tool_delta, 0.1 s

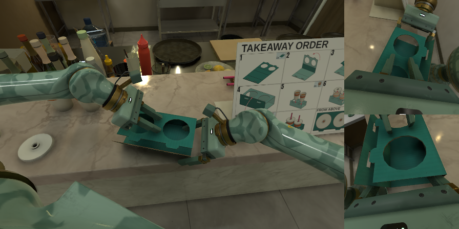R 40 442 262, -76 64 13, 15 -2 99, 110. L -45 375 294, 72 69 -2, -4 1 -100, 36. Base. Head 24 49. Camera 457, 0 75 66, 100 0 0

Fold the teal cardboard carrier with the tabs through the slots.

R487502510505497507500 L500494501500500500500 B500500500
